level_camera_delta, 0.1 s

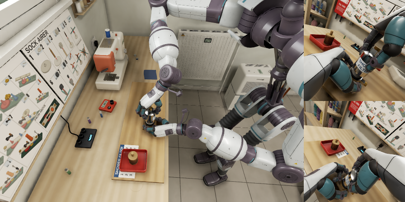R -4 725 567, 1 100 0, -92 1 -39, 50, tips 21 17 153, 29 86 155, 6 88 154. L 5 809 568, -54 46 70, 79 0 61, 41, tips 22 -16 153, 22 -102 155, 8 -54 92. Camera 850, 1 74 68, 100 -1 0

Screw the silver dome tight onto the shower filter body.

R500513500500500500485t501535493i500480494m501485494 L500501501500500501495t500496500i500505500m500500501
